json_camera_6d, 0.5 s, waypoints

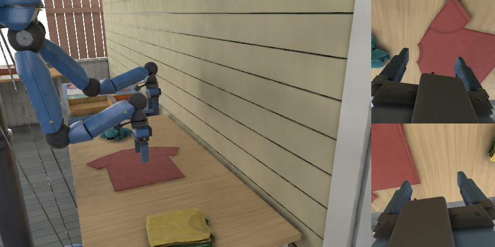R -181 127 1360, 3 94 33, 37 29 -88, 94. L -178 -78 1819, 3 94 33, 37 29 -88, 94. Base. Camera 753, -3 -94 -33
{"right": {"position": [-0.181, 0.127, 1.360], "rotation": [0.929, -0.144, 0.341, 0.369, 0.294, -0.882], "gripper": 0.094}, "left": {"position": [-0.178, -0.078, 1.819], "rotation": [0.929, -0.143, 0.341, 0.369, 0.294, -0.882], "gripper": 0.094}, "base": [0.000, 0.000, 0.000]}

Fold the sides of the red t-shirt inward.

{"right": {"position": [-0.156, 0.116, 1.386], "rotation": [0.801, -0.214, 0.558, 0.597, 0.246, -0.763], "gripper": 0.054}, "left": {"position": [-0.163, -0.082, 1.815], "rotation": [0.992, -0.064, 0.108, 0.123, 0.321, -0.939], "gripper": 0.054}, "base": [0.000, 0.000, 0.000]}
